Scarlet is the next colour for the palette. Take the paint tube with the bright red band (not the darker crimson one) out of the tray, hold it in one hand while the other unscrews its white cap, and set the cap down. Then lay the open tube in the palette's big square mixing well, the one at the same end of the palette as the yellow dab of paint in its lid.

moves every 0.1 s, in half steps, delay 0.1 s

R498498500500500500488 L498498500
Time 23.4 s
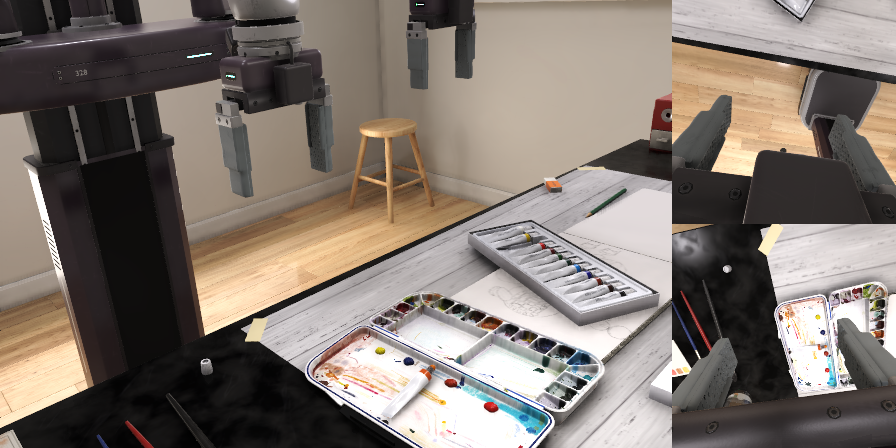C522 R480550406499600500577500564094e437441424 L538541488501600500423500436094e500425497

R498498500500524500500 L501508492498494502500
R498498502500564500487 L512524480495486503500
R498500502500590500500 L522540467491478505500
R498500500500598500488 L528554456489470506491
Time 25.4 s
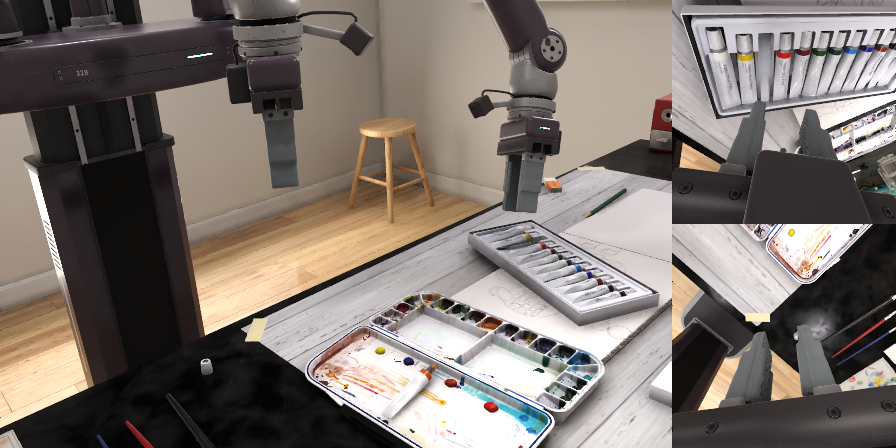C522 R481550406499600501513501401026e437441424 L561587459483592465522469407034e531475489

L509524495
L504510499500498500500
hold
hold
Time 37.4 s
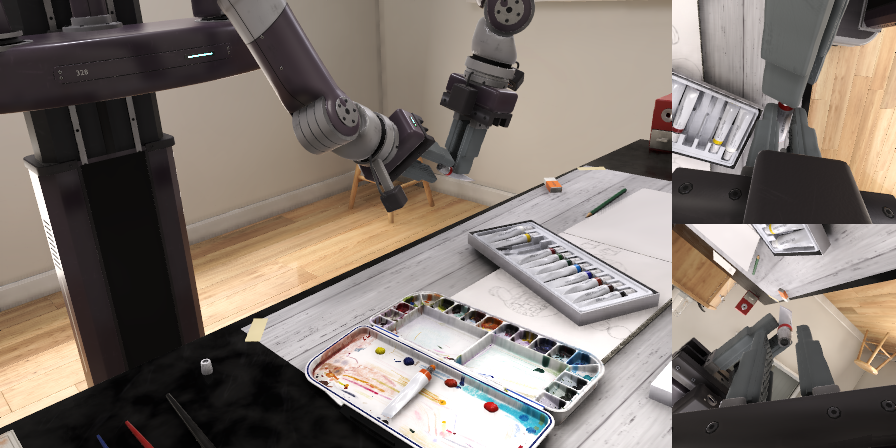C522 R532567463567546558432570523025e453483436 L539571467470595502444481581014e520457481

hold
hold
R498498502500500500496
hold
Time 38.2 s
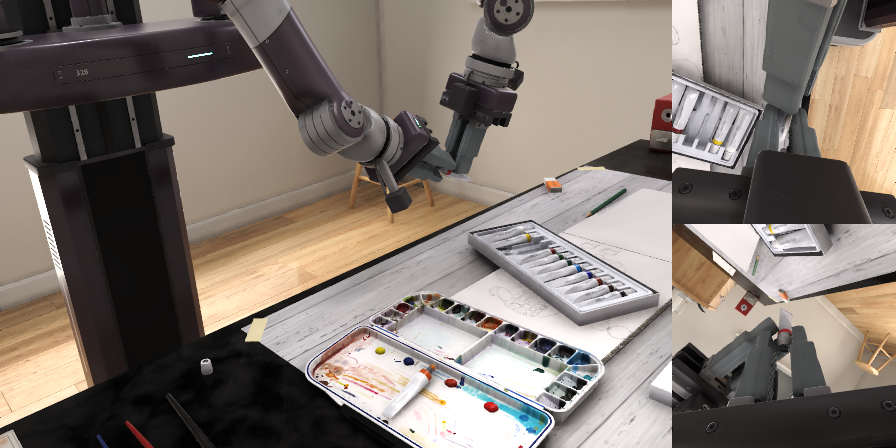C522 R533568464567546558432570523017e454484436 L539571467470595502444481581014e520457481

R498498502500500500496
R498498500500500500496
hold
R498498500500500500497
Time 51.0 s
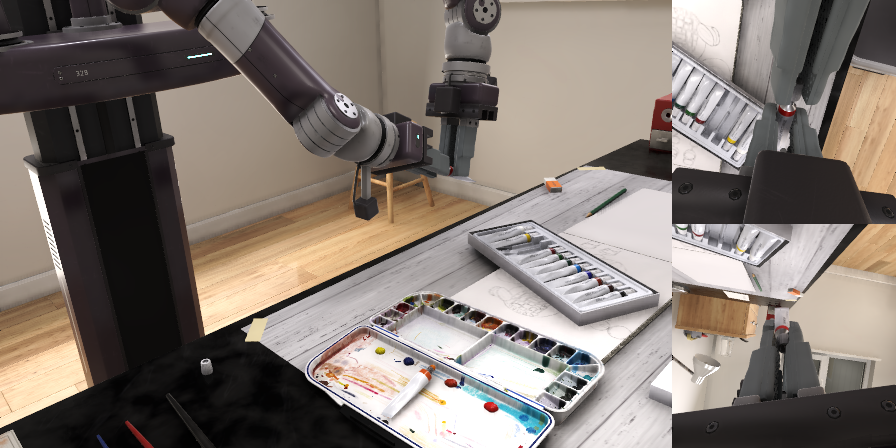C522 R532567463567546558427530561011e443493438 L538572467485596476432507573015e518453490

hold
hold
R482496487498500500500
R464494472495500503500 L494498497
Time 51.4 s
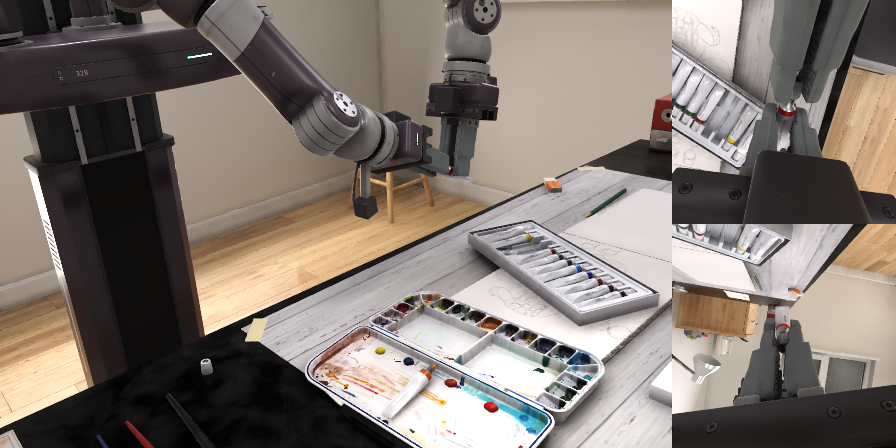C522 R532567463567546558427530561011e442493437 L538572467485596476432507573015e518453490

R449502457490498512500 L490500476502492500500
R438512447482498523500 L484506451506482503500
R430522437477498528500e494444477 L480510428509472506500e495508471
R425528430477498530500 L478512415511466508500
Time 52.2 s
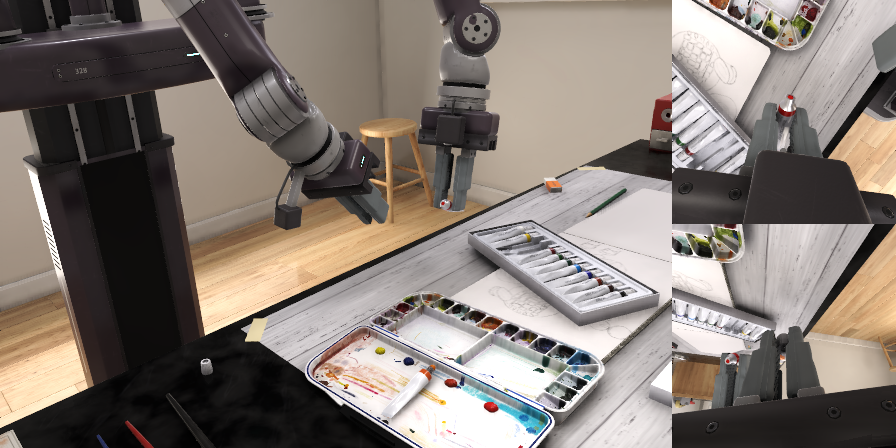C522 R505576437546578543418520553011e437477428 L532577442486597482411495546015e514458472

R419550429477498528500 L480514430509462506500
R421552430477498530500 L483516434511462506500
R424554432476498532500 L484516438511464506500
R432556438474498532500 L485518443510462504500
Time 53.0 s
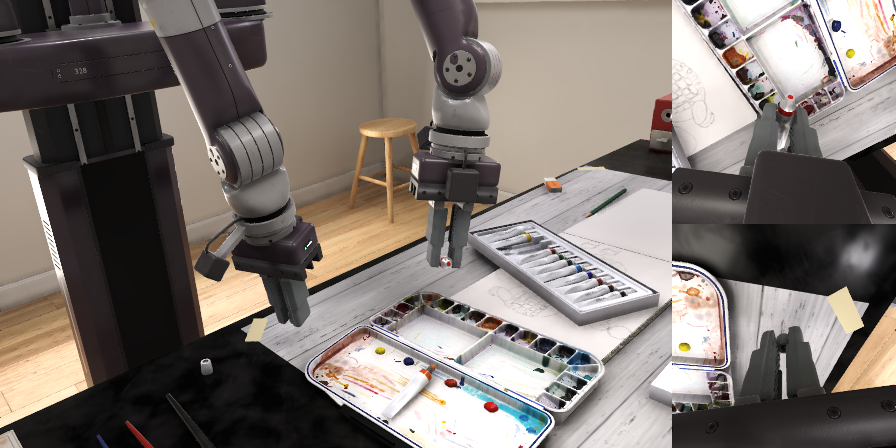C522 R477599413509598515412501548011e442479418 L526585416487599489401486491015e507469453

R492524497 L490518466510464502500
L491518470510464502500
R498498500498500500500 L492518474510462502500
L494520479510462502500
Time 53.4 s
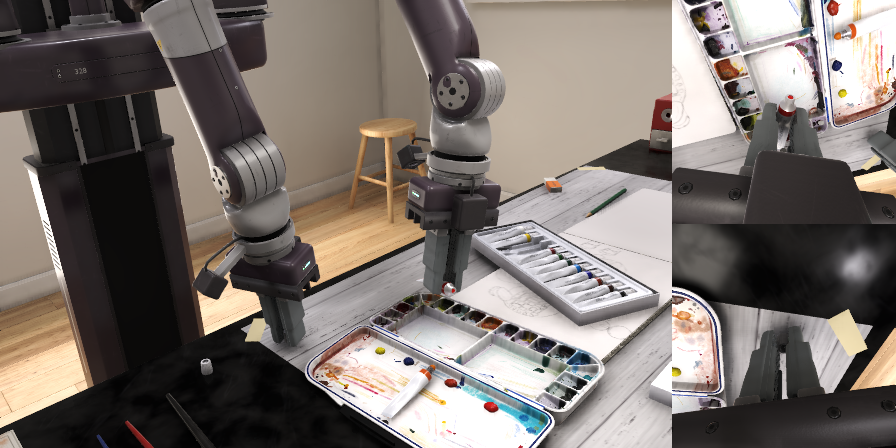C522 R476603412508599514412500548011e443483418 L524590409487599493408486464015e505476448

L495520483510462502500
L494520487508464499500
L495522491506474499500
L497522493502486498500
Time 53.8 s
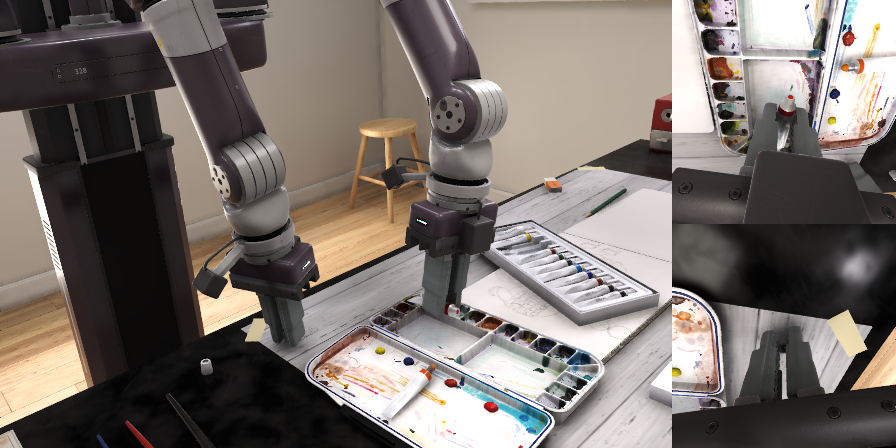C522 R476603412508599513412500548011e443483418 L523594406488599497420489441015e503483445

L498514498500494500500
hold
L498498502
hold
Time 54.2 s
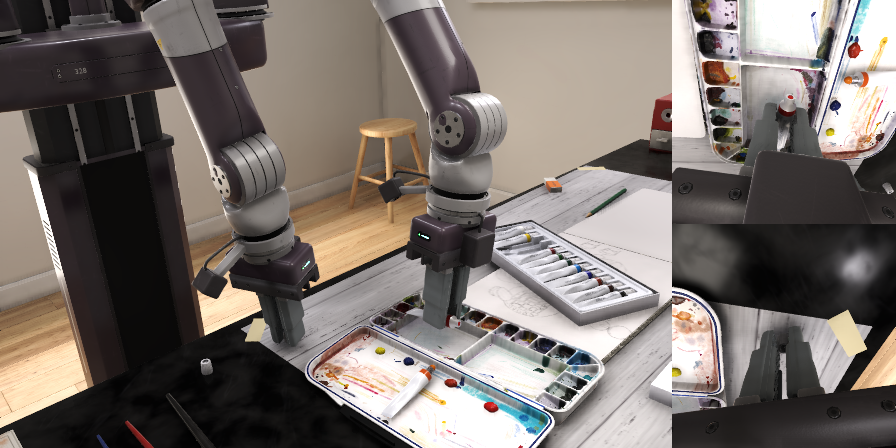C522 R476603412508599513412500548011e443483418 L523597405488599497423489437015e503487444

hold
R498502502
R500506502
R500506500
R498506500
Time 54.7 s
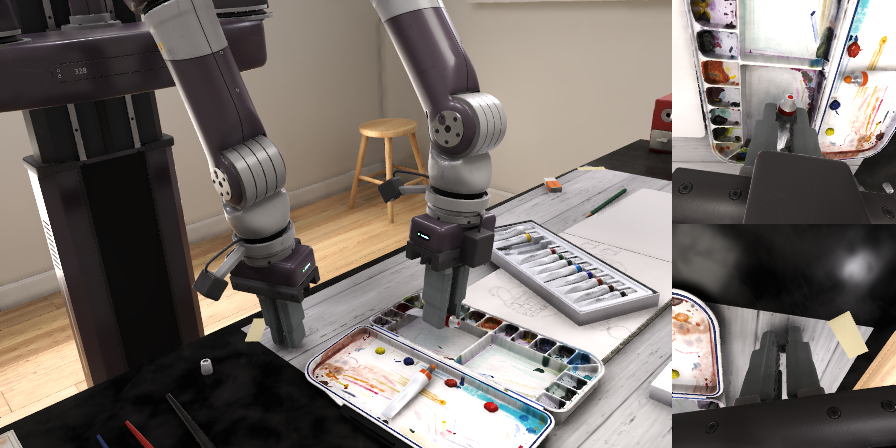C522 R476604412508599513412500548011e443484418 L523597405488599497423489437015e502487444

R498506502
R498506502
R498498502
hold
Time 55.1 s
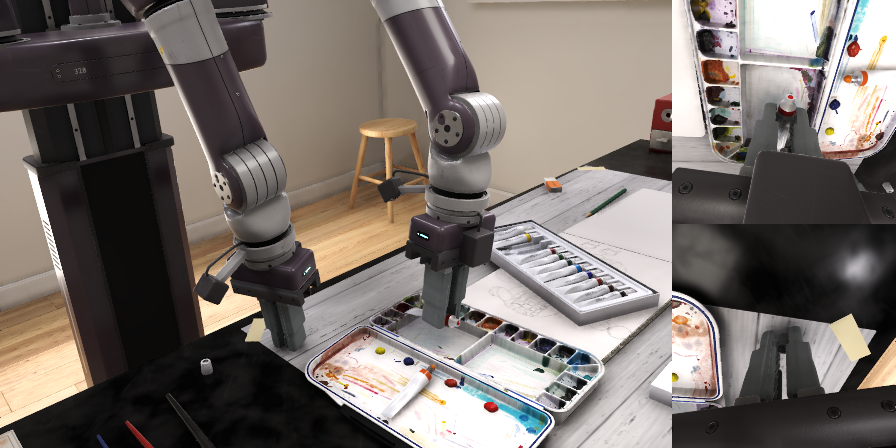C522 R476605412508599513412500548011e443485418 L523597405488599497423489437015e502487444

hold
hold
hold
hold
R498498500500500500516
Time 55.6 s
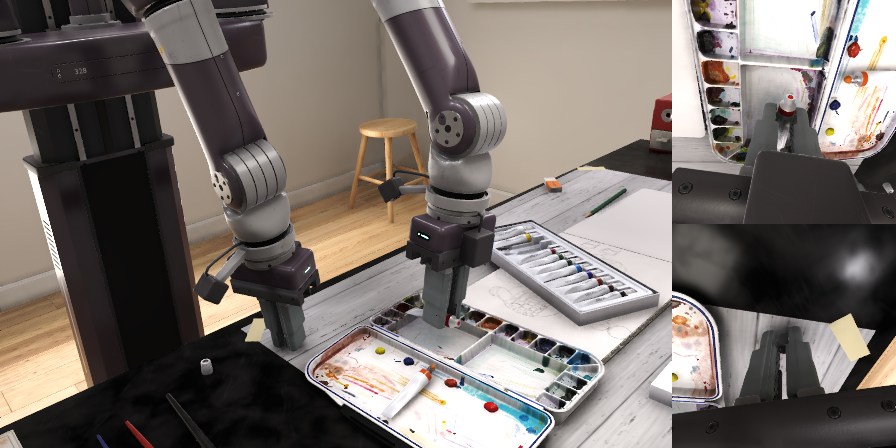C522 R476605412508599513412500548011e443485418 L523597405488599497423489437015e502487444

hold
hold
hold
R498496502
R498488502
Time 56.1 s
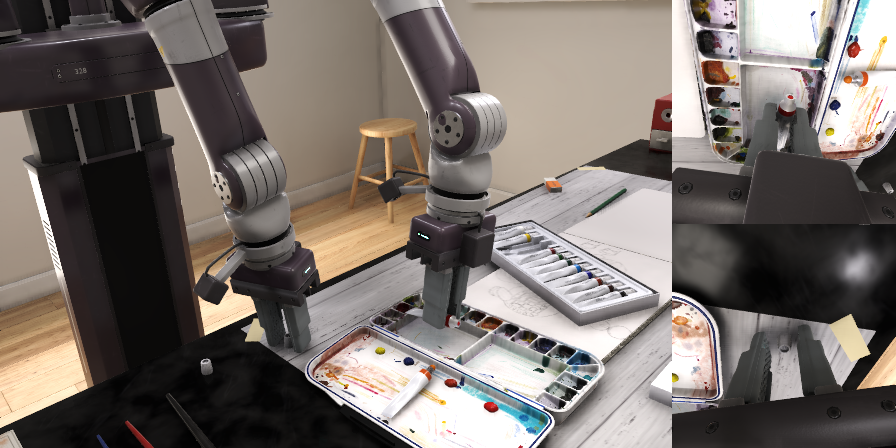C522 R476605411507599513412500548027e443485418 L523597405488599497423489437015e502487444

R496474499
R489444494500500500503
R475420492500500500518
R450422494
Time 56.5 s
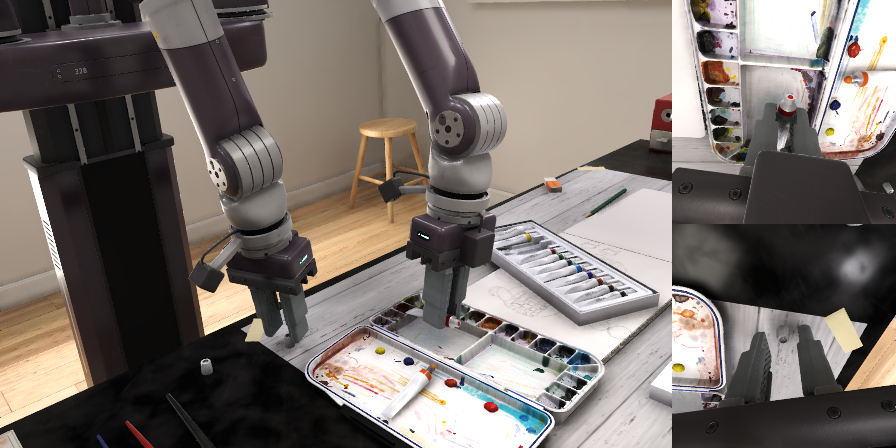C522 R475599411508599513412500548030e442479418 L523597405488599497423489437015e502487444

R432442496
R432466496
R446486497
R469496501
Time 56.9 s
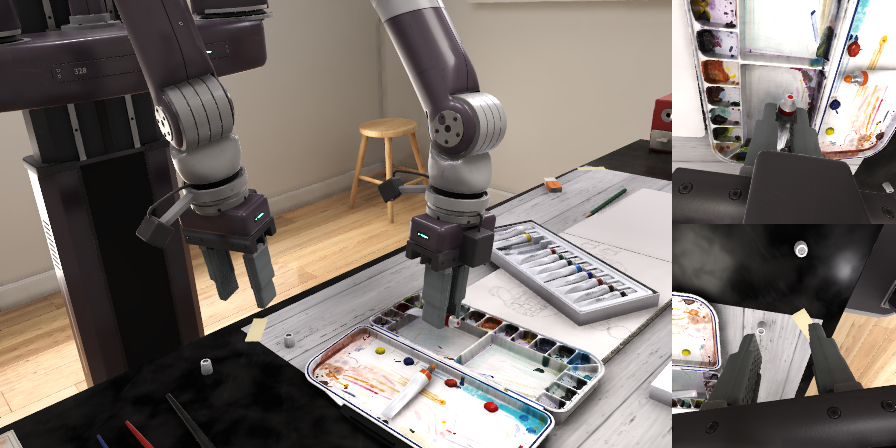C522 R464586410508599513412501548045e434466417 L523597405488599497423489437015e502487444

hold
R498500502
hold
hold
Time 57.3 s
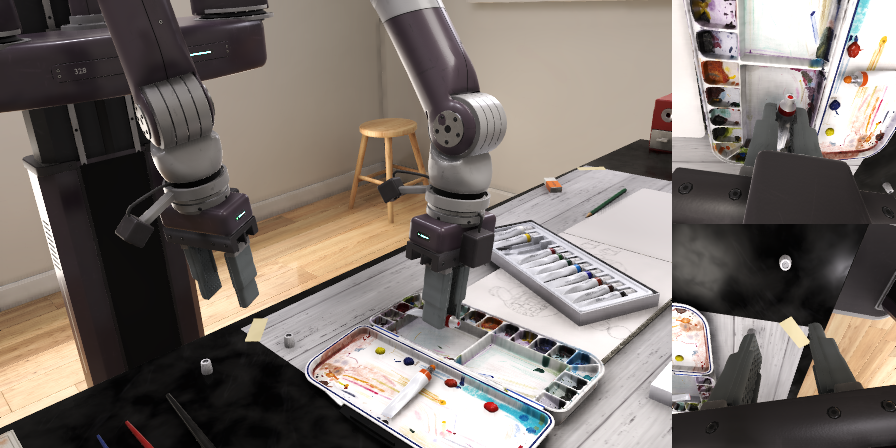C522 R460586410508599514412500548045e432465417 L523597405488599497423489437015e502487444

L500500500
L502504498
L503504496
L503504496
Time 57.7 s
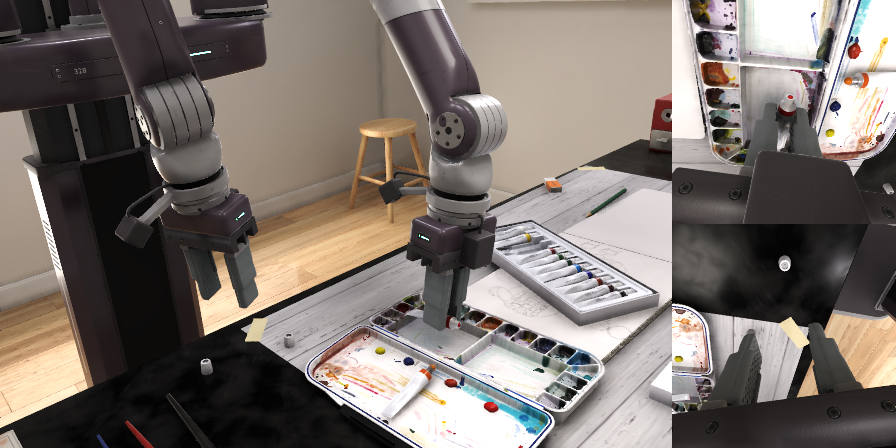C522 R460586410508599513412500548045e432465417 L523598405488599497423489437015e503488444

L500506500
L500506500
L498508502
L498508502
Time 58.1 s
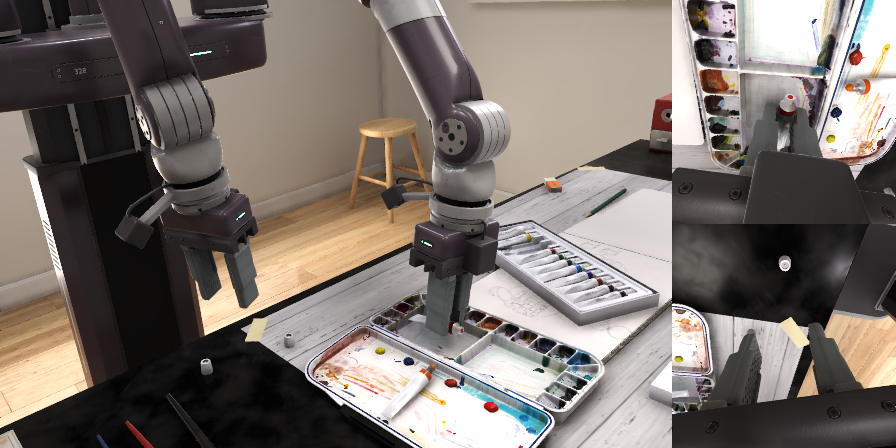C522 R460586410508599513412500548045e432465417 L524599404488599497423489437015e503490444

L498508502
L500506500
L500506502
L498508502
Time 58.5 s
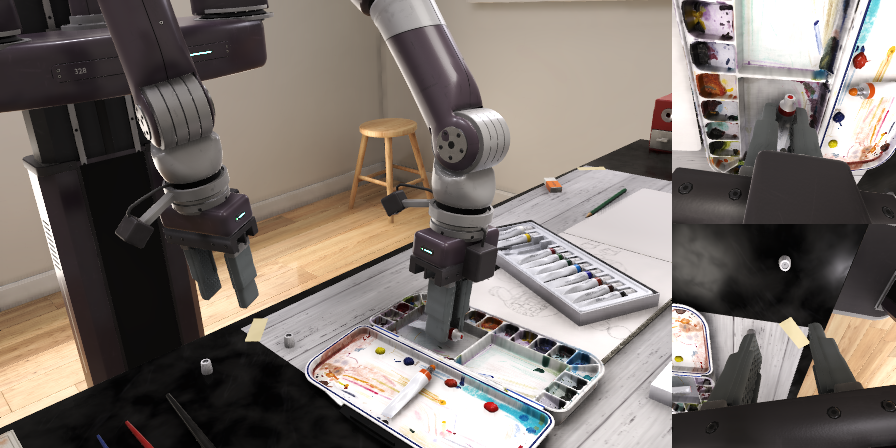C522 R460586410508599513412500548045e432465417 L524601404488599497423489437015e502493444

L498506502
L498506502
L500506500
L498498502
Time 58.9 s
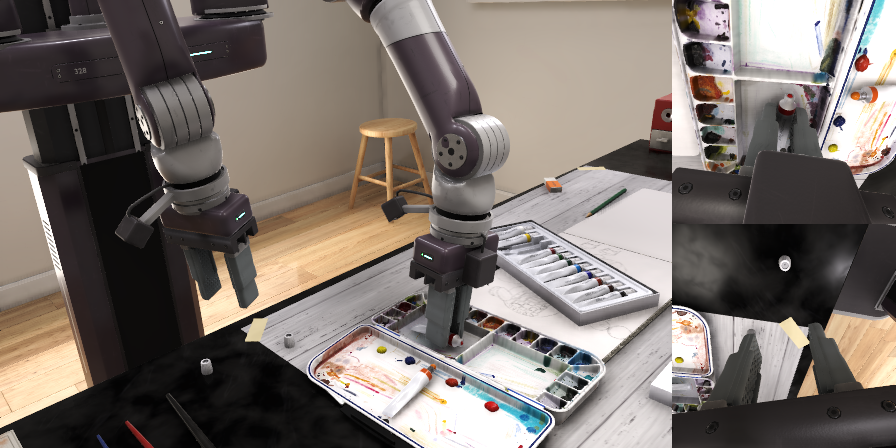C522 R460586410508599513412500548045e432465417 L524603404488599497423489437015e502494445

hold
hold
hold
L500496500
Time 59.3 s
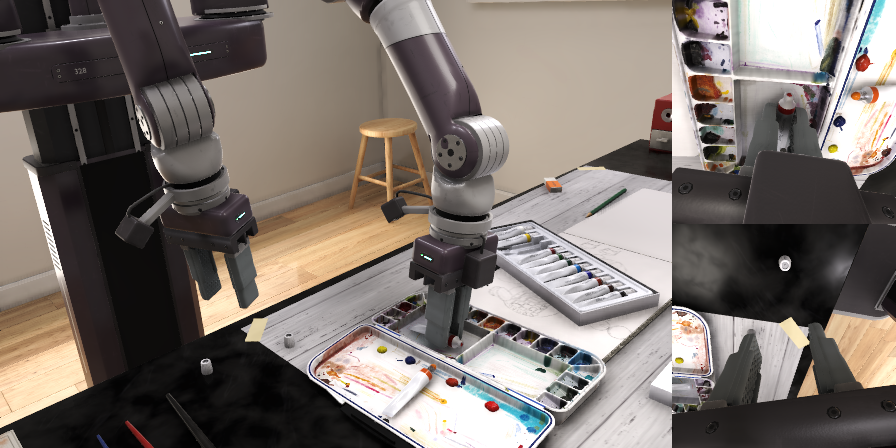C522 R460586409508599514412500548045e432465417 L523603404488599497423489437015e502494445

hold
L500496502500500500510
L498498502500500500508
L498496502
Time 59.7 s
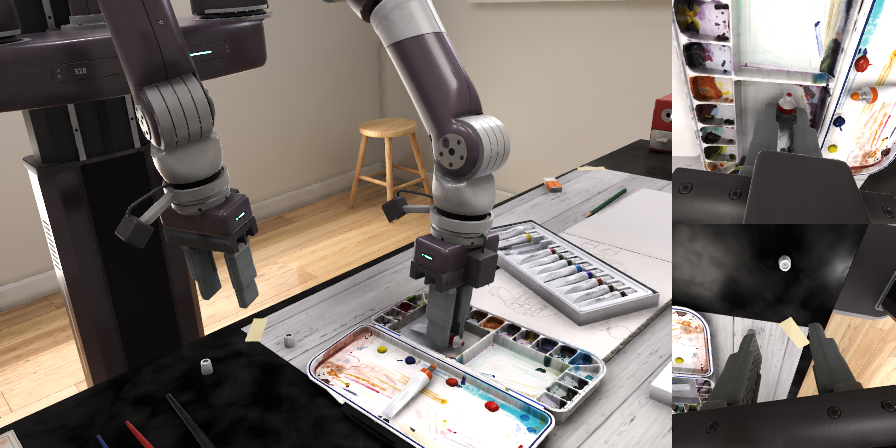C522 R460586410508599513412500548045e432465417 L524603404488599497423489437025e502494445

hold
hold
L500492502
L500484502
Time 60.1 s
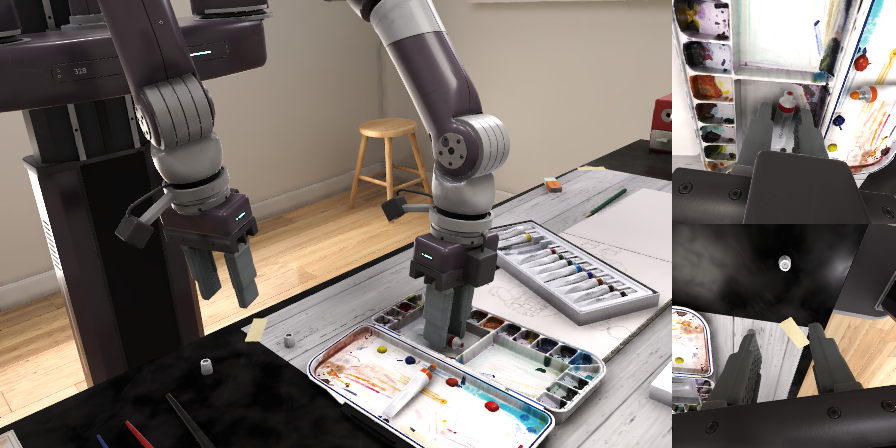C522 R460586410508599513412500548045e432465417 L523603404488599497423489437023e502494445

L501456504
L502428511500500500509
L500414522
L496416538500500500511
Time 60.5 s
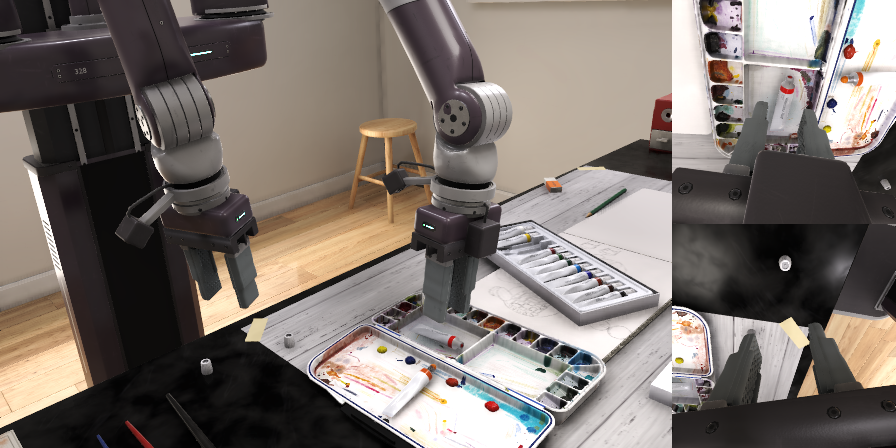C522 R460586409507599514412500548045e432465417 L524592405489599496423489437032e503485445

L488434557
L484452572
L482474570
L486488556
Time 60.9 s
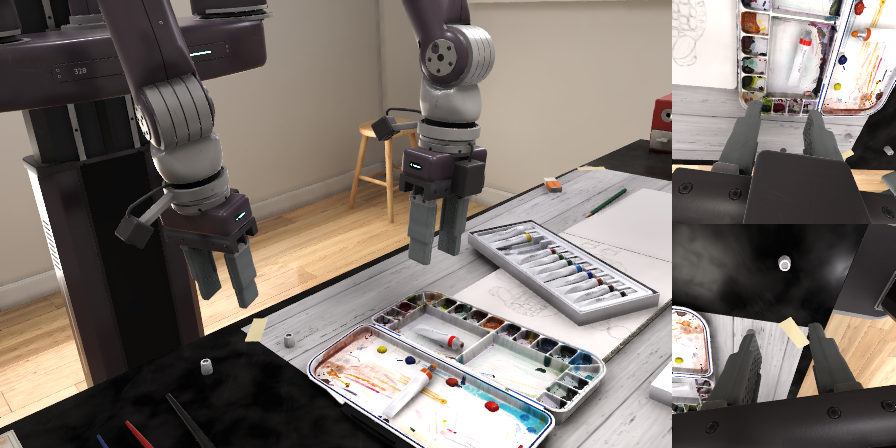C522 R460586410507599514412500548045e432465417 L522580417489599496423489437042e504466449

L490496535
hold
hold
hold
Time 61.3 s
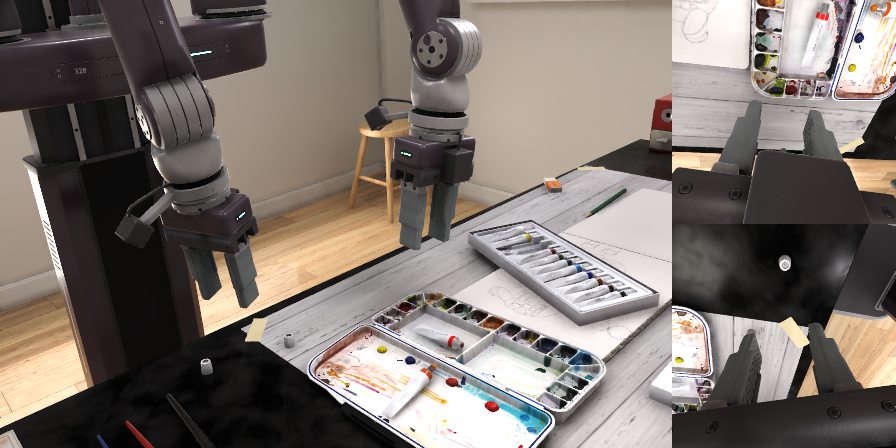C522 R460586410508599514412500548045e432465417 L521579423488599497423489437042e504461452

hold
hold
hold
L500498502
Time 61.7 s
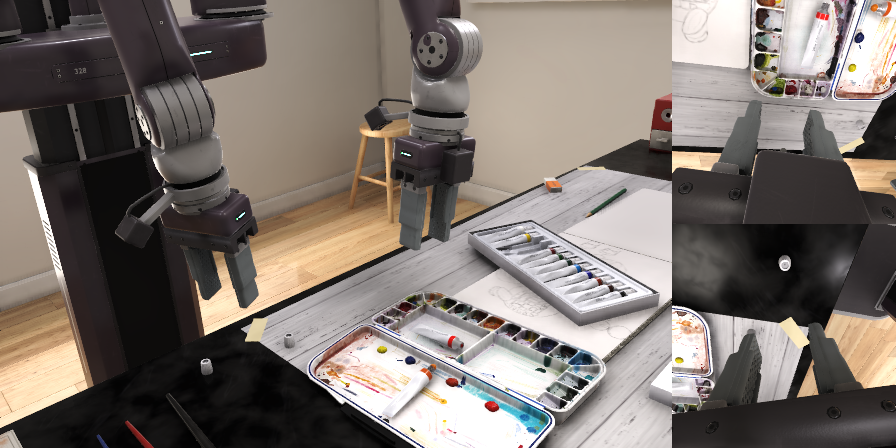C522 R460586410508599513412500548045e432465417 L521579423488599497423489437042e504461452

hold
hold
hold
hold
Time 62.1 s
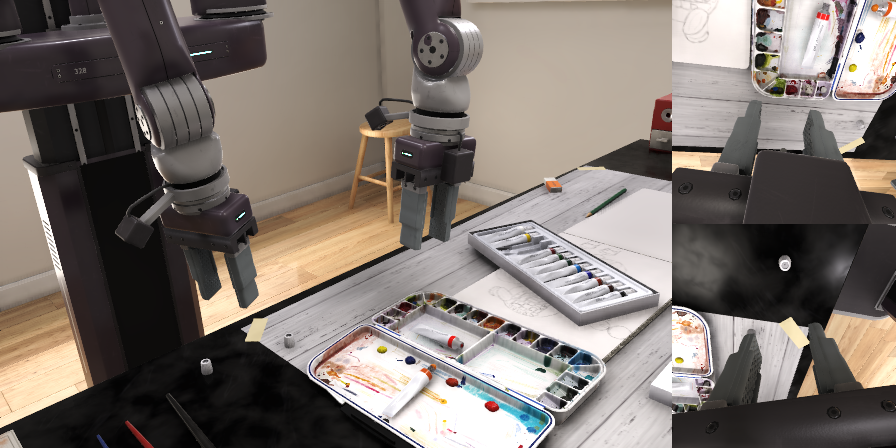C522 R460586410508599513412500548045e432465417 L521579423488599497423489437042e504462452

done
